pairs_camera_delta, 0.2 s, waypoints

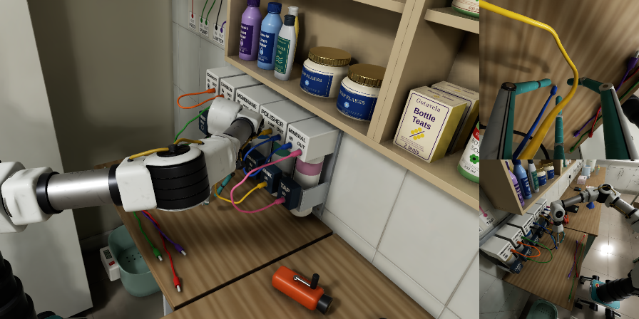R -95 108 1147, -19 77 60, -89 13 -44, 40, tips 0 -26 200, 23 13 200, -23 13 200. Base. Camera 780, 8 -84 -54

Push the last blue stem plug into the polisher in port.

position x=-8 y=-8 z=+19 rotation rx=-0.4 ry=+0.7 rz=-1.1 grip=-17 thumb thumb_x=+0 thumb_y=+9 thumb_z=-2 index index_x=-11 index_y=-6 index_z=-3 middle middle_x=+11 middle_y=-6 middle_z=-3 | base forward=+0 left=+0 turn_left=+0.0
